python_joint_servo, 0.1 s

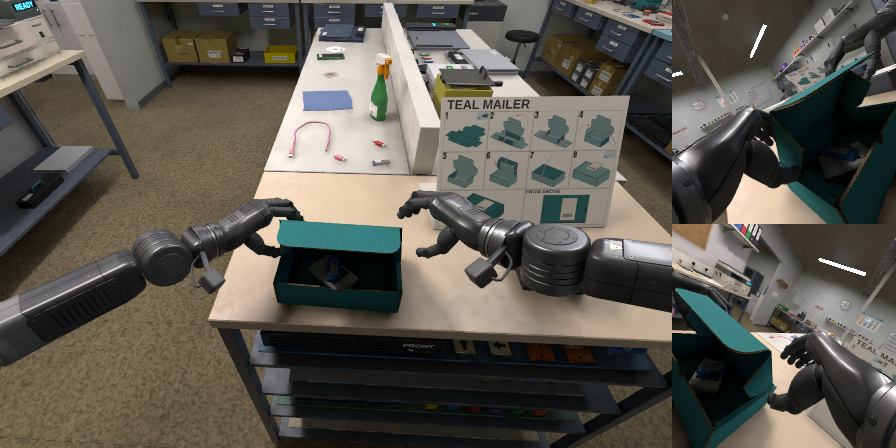R joints 94 58 -111 117 -2 -21 102, 507 -113 144, 38 44 -81, 73 39 55, 58, tips 15 11 124, 21 84 126, 4 82 125, -13 83 122, -28 85 109. L joints 47 55 -61 105 75 -10 -1, 524 119 104, 38 -54 -75, -62 45 -65, 50, tips 16 -15 125, 21 -81 126, 4 -78 125, -12 -79 122, -27 -81 109. Torso joints 334. Base. Head 3 42. Camera 82 4 551, 73 4 -68, 5 -100 0
right.servo_j([1.634, 1.013, -1.945, 2.045, -0.037, -0.358, 1.781])
right.gripper.move(0.058)
right.move_thumb(0.015, 0.011, 0.124)
right.move_index(0.021, 0.084, 0.126)
right.move_middle(0.004, 0.082, 0.125)
right.move_ring(-0.013, 0.083, 0.122)
right.move_little(-0.028, 0.085, 0.109)
left.servo_j([0.812, 0.958, -1.056, 1.837, 1.311, -0.176, -0.020])
left.gripper.move(0.050)
left.move_thumb(0.016, -0.015, 0.125)
left.move_index(0.021, -0.081, 0.126)
left.move_middle(0.004, -0.078, 0.125)
left.move_ring(-0.012, -0.079, 0.122)
left.move_little(-0.027, -0.081, 0.109)
torso.move(0.334)
base.move(0.000, 0.000, 0.000)
head.move(0.053, 0.732)

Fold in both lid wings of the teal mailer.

right.servo_j([1.947, 0.957, -2.122, 2.098, 0.486, -0.473, 1.524])
right.gripper.move(0.068)
right.move_thumb(0.015, 0.005, 0.124)
right.move_index(0.021, 0.088, 0.126)
right.move_middle(0.004, 0.088, 0.125)
right.move_ring(-0.013, 0.089, 0.122)
right.move_little(-0.027, 0.087, 0.109)
left.servo_j([0.809, 0.951, -1.064, 1.821, 1.337, -0.170, -0.057])
left.gripper.move(0.046)
left.move_thumb(0.016, -0.016, 0.125)
left.move_index(0.021, -0.075, 0.126)
left.move_middle(0.004, -0.079, 0.125)
left.move_little(-0.027, -0.080, 0.109)
